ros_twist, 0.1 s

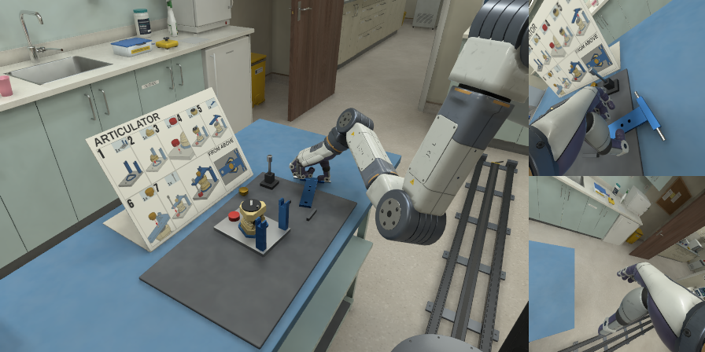R 583 2 538, 0 0 -100, 100 0 0, 96, tips 15 -12 123, 21 106 124, 4 106 125, -13 107 122, -28 104 102. L 453 333 45, 1 0 -100, -59 -81 -1, 27, tips 16 -18 106, 16 -76 108, 6 -44 74, -10 -40 66, -22 -39 60. Base. Camera -317 792 630, 78 -32 -54, -38 -92 0

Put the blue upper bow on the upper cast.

right_twist: {linear: {x: 0.000, y: 0.000, z: 0.000}, angular: {x: 0.00, y: 0.00, z: 0.00}}
right_gripper: {position: 0.096}
right_thumb: {thumb_x: 0.000, thumb_y: 0.000, thumb_z: 0.000}
right_index: {index_x: 0.000, index_y: 0.000, index_z: 0.000}
right_middle: {middle_x: 0.000, middle_y: 0.000, middle_z: 0.000}
right_ring: {ring_x: 0.000, ring_y: 0.000, ring_z: 0.000}
right_little: {little_x: 0.000, little_y: 0.000, little_z: 0.000}
left_twist: {linear: {x: 0.004, y: -0.003, z: -0.014}, angular: {x: 0.01, y: 0.02, z: -0.02}}
left_gripper: {position: 0.027}
left_thumb: {thumb_x: 0.000, thumb_y: 0.000, thumb_z: 0.000}
left_index: {index_x: 0.000, index_y: 0.000, index_z: 0.000}
left_middle: {middle_x: 0.000, middle_y: 0.000, middle_z: 0.000}
left_ring: {ring_x: 0.000, ring_y: 0.000, ring_z: 0.000}
left_little: {little_x: 0.000, little_y: 0.000, little_z: 0.000}
cmd_vel: {linear: {x: 0.000, y: 0.000}, angular: {z: 0.00}}
